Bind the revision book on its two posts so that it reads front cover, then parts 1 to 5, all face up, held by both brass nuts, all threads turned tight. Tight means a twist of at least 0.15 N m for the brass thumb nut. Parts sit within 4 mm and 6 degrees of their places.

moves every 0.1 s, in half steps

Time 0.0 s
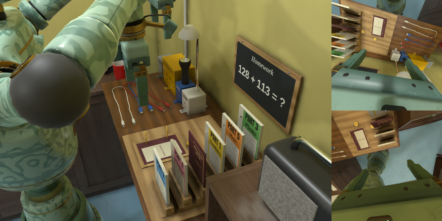C534 R478591398499600499533500406110e462547329 L491584478500600501467499594110e435543522

hold
B501500495
B502499483
R500500500 B505497467
B507496452
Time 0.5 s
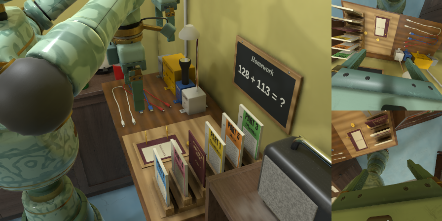C534 R476591392499600499526499404110e457547325 L495584471500600501473500596110e441543519

B509495441
L499498497 B510495434
R498498499 B510495431
B509495432
B509495439
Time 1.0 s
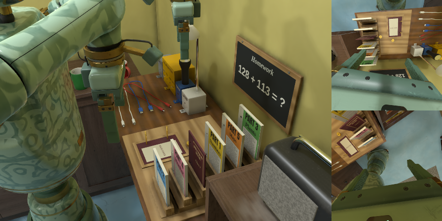C534 R469591368499600500502500400110e435547308 L507584439500600501498499600110e465543500

B508496448
B506497461
B503498477
hold
hold
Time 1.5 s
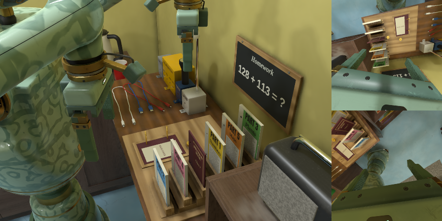C534 R464591358499600500492500400110e422547302 L509584426501600501508499600110e476543489

hold
hold
L500500500
hold
hold
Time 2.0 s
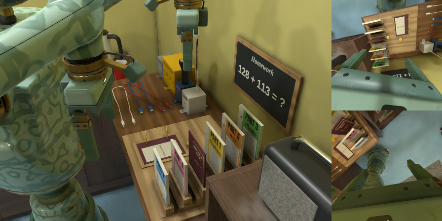C534 R464591359499600500492500400110e422547302 L509584426501600501508499600110e476543489

hold
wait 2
L500500500
L502502501499502497500
L504508499
L509514499497504497500
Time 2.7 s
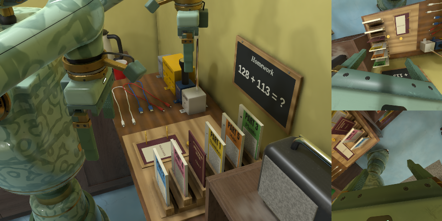C534 R464591359499600500492500400110e422547302 L510585426502600500509500600110e476544489

L513518498496506494500
L518522498495508490500
L522526497494512487500e507518515
L525530496492514487500e508522520
L530532494491516484500e508528524
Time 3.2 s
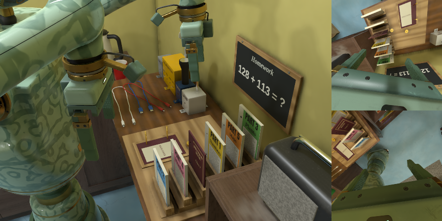C534 R464591359499600500492500400110e422547302 L516593425512599493519505598110e479549493

L533534491488518481500
L534534489487520476500
L536532487489522473500e508540531
L537528486487526470500e506538530
L536524481485530465500
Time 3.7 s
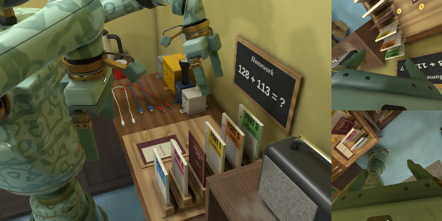C534 R464591359499600500492500400110e422548302 L526602421531592477542509590110e482560500

L536518481484532460500
L537510479484534456500
L533500478486534450500
L529490478485534446500
L524478481487536442500
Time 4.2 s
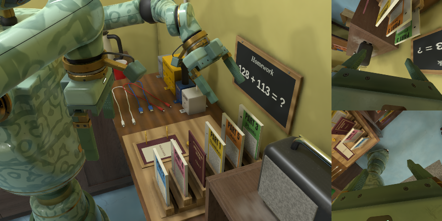C534 R465591359499600500492500400110e422548302 L535602415555567451570495571110e482575509

L521466488489534437500
L519452494492530432500
L513444500496526428500
L506438506499524425500
L500436513501522424500
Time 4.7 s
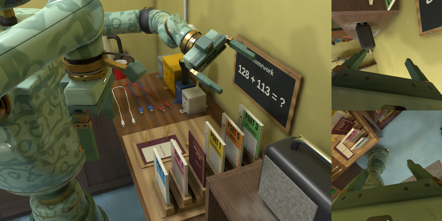C534 R465591359499600500492500400110e422548302 L539588415569523431569450553110e479588519

L493436519505518421500
L483442524509514420500
L472448524515512421500
L462458523520512420500
L455472520524510421500
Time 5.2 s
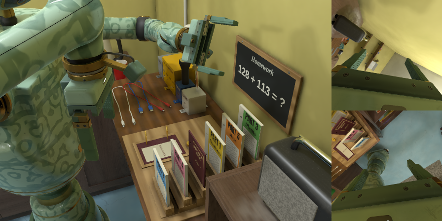C534 R465591359499600500492500400110e422548302 L532575421560483422521409536110e473598528

L449486518527508423500
L446498515532508427500
L445510512536508430500
L445522512537506431500
L449536512539504433500
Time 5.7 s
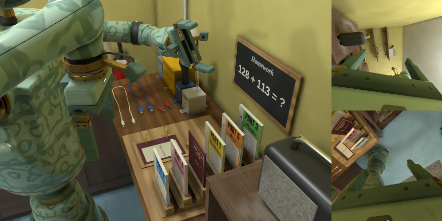C534 R465591359499600500492500400110e422548302 L517578425539476411458410506110e465605536

L454544511539504439500e469518521
L458552511542504443500e470516519
L466556513542504447500e472514518
L471560515543504451500e475510517
L478560515541502455500e476510515
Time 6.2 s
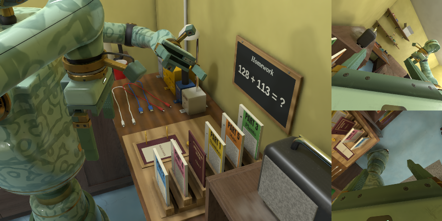C534 R465591359499600500492500400110e422547302 L507593429528494404419446480110e457609542

L483558517538502458500e478508513
L487556519537502462500e480506514
L491552520533500467500e481504512
L495546521531500473500e483502511
L497540520528500476500e486502510
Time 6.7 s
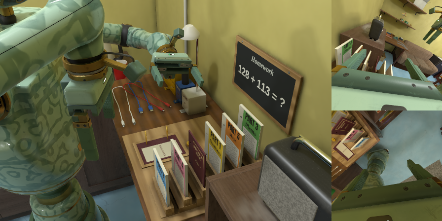C534 R464591359499600500492500400110e422547302 L505607434529515405407483469110e451610546

L500536519524500481500e488502509
L500528517521500484500e491500507
L500522513515500488500e492500506
L499516510512500491500e495500502
L498508506
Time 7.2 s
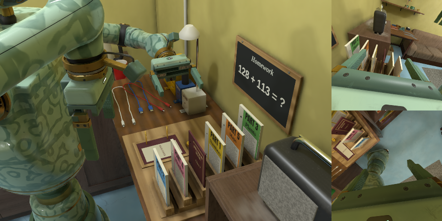C534 R464591359499600500492500400110e422547302 L505614438532525409406500467110e449611548

L499502502503500499500
L500500500
hold
hold
L515516501500500500460
L532534499500500500460
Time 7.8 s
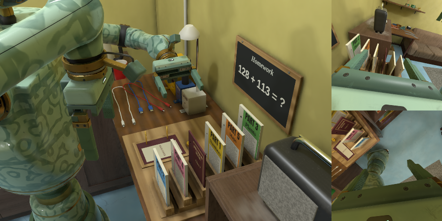C534 R464591359499600500492499400110e422547302 L507616438532526409406500467086e449611547

L547552498500500500460
L556562499500500500461
L562568499
L563566497
L562566492
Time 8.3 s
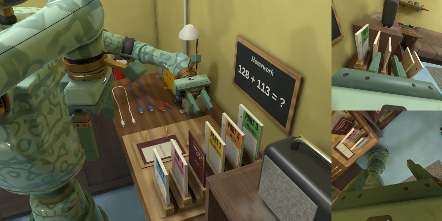C534 R464591359499600500492499400110e422547302 L523634437531526409405500468032e453621538

L559560489
L548548490499500497500
L535532491
L518518496
L506506500502498501500
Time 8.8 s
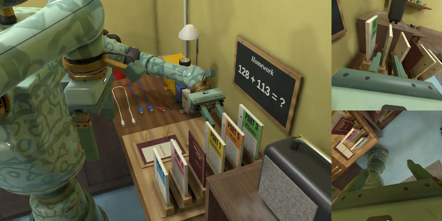C534 R465591359499600500492499400110e422547302 L533644434531526408405500468032e457627527

L500500500
hold
hold
L509506480
L518514455
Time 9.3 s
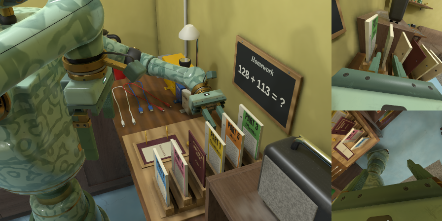C534 R464591359499600499492499400110e422547302 L534645431531526409405500468032e458627525

L523518440
L527520437500498500500
L524518445
L517514457
L509508475
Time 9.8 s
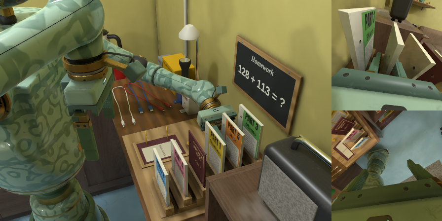C534 R465591359499600500492499400110e422547302 L540650417532526409406500467032e464630511

L503502492501498498500
hold
hold
hold
L500500500500500500468
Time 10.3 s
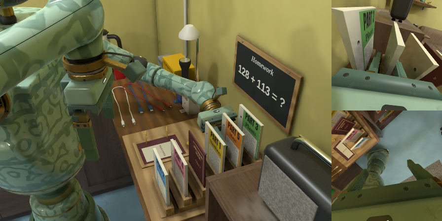C534 R465591359499600500492500400110e422547302 L540650416533526409406501466032e464630510

hold
hold
L500498500
L500494500500500500500
L500474500
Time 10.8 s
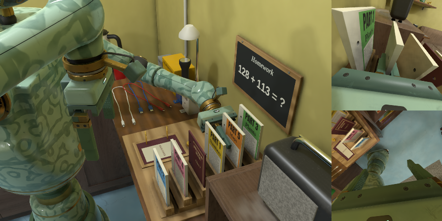C534 R465591359499600500492500400110e422547302 L540649416532526409406500466008e464630510

L500452500
L499448502
L499456502
L498474499500500500500
L498490499
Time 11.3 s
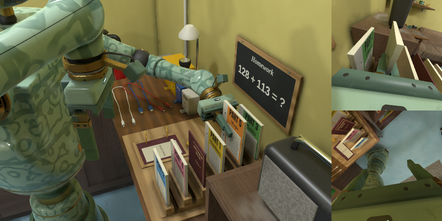C534 R465591359499600500492500400110e422547302 L540639416532526409406500466008e467625513

hold
hold
L489498526498500499500
L479496552496500499500
L471496577492500497500
L464496589491500497500
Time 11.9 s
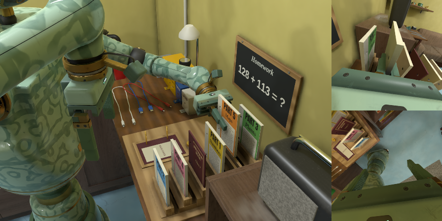C534 R465591359499600500492500400110e422547302 L536639426533524409406500466008e462626522

L458498595490502499500
L456500588490502505500
L449510560488502523500
L441518530483502541500
L439522510482504551500
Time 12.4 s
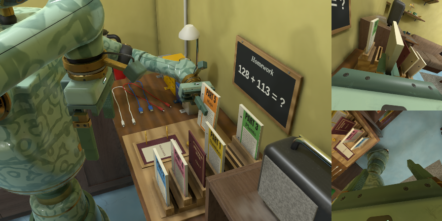C534 R464591359499600500492500400110e422547302 L524641446530519406407482467008e447628537

L441524500481504555500
L443524499482504555500
L442522503483504553500
L440522506483502553500
L440522508481502553500
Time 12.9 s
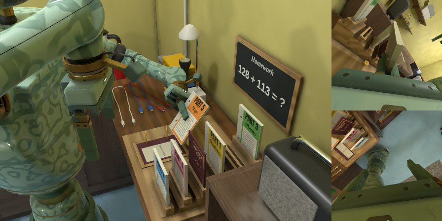C534 R465591359499600500492500400110e422547302 L508647447518516403429434476008e440628542

L438520512481504553500
L439520517484504552500
L440522519484504552500
L441524517482502551500
L448534514483502549500
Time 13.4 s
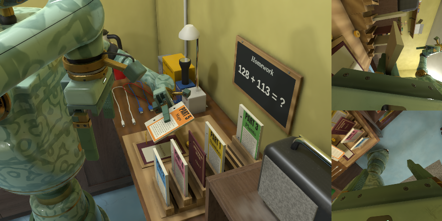C534 R465591359499600500492500400110e422547302 L492654452510507401470405490008e430629546

L459546509484502545500
L471550503487502536500
L484546498491502525500
L492528497495500513500
L496510499498500506500
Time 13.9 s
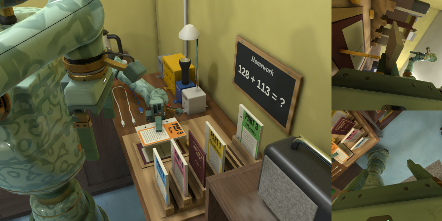C534 R465591359499600500492500400110e422547302 L485665453508500400499400500008e426633543

hold
hold
L500508500
L497518501502500501500
L497520501
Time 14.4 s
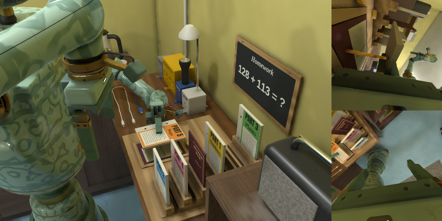C534 R465591359499600500492500400110e422547302 L484667453508501400500400499008e426634543

L497514501
L500506500
L500502500
hold
hold
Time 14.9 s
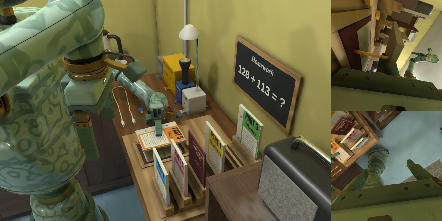C534 R465591359499600500492499400110e422547302 L484670453508501400500400499008e426635542

L501502498506500502540
L501506496511500504540
L501508496513500505540
L501506496513500505525
L499506497511500504500
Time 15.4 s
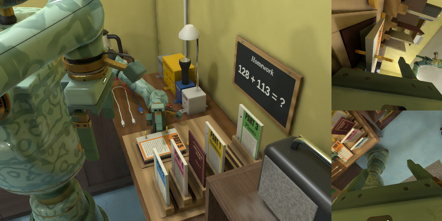C534 R465591359499600500492499400110e422547302 L485671452508512401504401489069e428632544

L499506497509500503503
hold
L498500506
L486500533
L475498565
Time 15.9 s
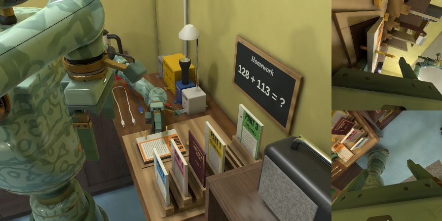C534 R465591359499600500492500400110e422547302 L483672456508515401505401486072e427630546

L466498590
L464492595501500496460
L475464557505502479500
L492436510512504462500
L504428482516506450500
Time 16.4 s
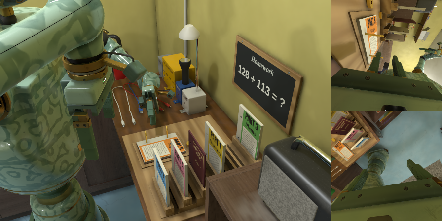C534 R464591359499600500492500400110e422547302 L478663471509519402485403480032e420617557

L508434471516506448500
L514448460515504446500
L517464451515504446500
L522482438515504446500
L525496428514504448500
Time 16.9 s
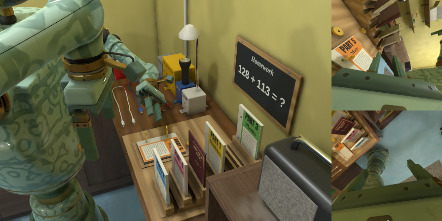C534 R464591359499600500492499400110e422547302 L483653457517526405439427469032e422615557

L528504421514504448500
L529510417517504447500
L532512416517504447500
L532514416517504447500
L532514416516502448500
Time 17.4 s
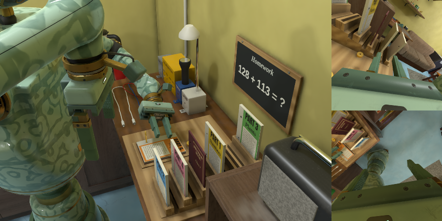C534 R464591359499600499492499400110e422547302 L491655434527527408411471466032e435626546

L531512420516502450500
L525510437512502460500
L518508455511502470500
L508506477507500486500
L503502492502500494500
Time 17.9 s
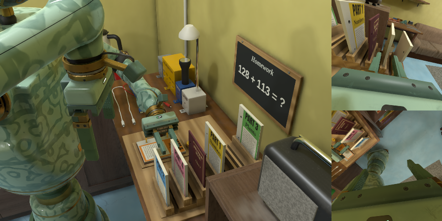C534 R464591359499600500492499400110e422547302 L495656421532526409406500466032e443634534

hold
hold
hold
hold
L508506477
L516512455
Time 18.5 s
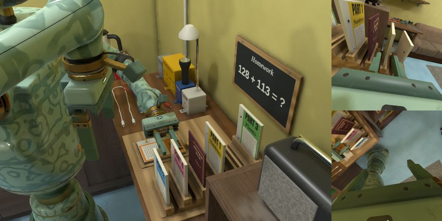C534 R464591359499600500492500400110e422547302 L495657421533526409406500466032e443635532

L521514440
L523514436
L520512443
L515510457
L509506475
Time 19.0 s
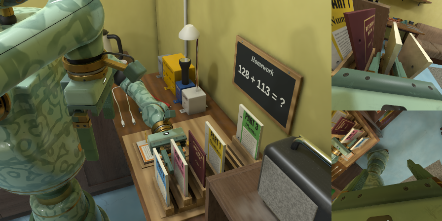C534 R465591359499600500492499400110e422547302 L501661404532526409406500467032e448641517

L503502491
hold
hold
hold
L500500500498500499468
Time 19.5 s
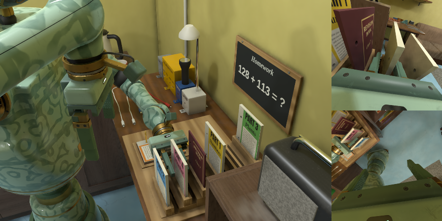C534 R464591359499600500492500400110e422547302 L501661403532526409406500466032e448641516

hold
L499498502
hold
L500486500
L500462500
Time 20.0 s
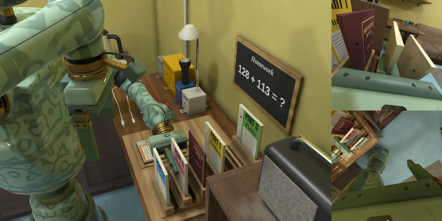C534 R465591359499600500492500400110e422547302 L501659403532525409406500467008e448641516

L499448502
L497450501
L498464499501500498500
L500482500
L500494500
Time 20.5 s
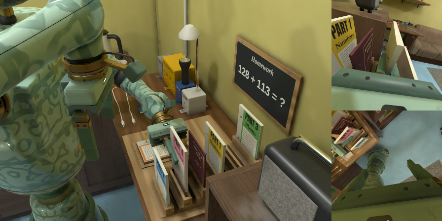C534 R465591359499600500492500400110e422547302 L501650403533526409406501467008e448641516

hold
hold
hold
L489496524
L479494552e484480556
L471492577
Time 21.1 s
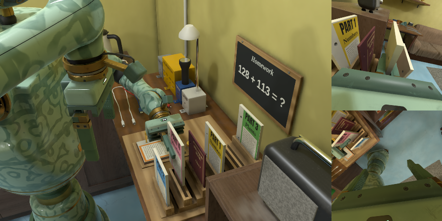C534 R465591359499600500492500400110e422547302 L499650410533526409406501466008e447639522

L463492591
L461492597499502504500
L463492593497502509500
L469500574491500525500e476442568
L479506554483500541500e473470539
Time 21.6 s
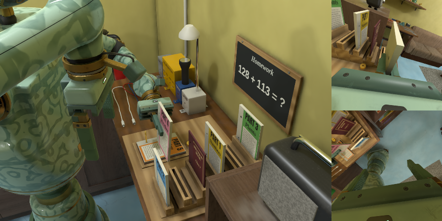C534 R464591359499600500492500400110e422547302 L490649434529526408407487467008e439625545

L487508538480500550500
L487506529479500552500
L488508528479500552500
L491508526479500552500
L491508526481500553500
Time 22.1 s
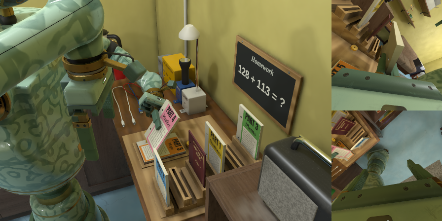C534 R464591359499600500492500400110e422547302 L488652442517521404426438473008e431626548

L491508526481500553500
L490508528481500553500
L491508526479500552500
L493508527480500550500
L491514526482500551500
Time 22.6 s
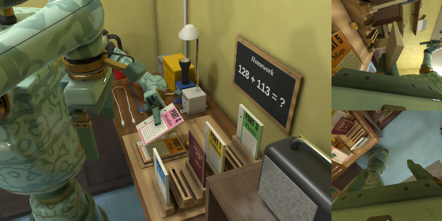C534 R464591359499600500492500400110e422547302 L485654450509510401466407487008e428627549

L495526521483500549500
L497538516482500545500
L497546508485500535500
L499544504491500526500
L500528500497500514500
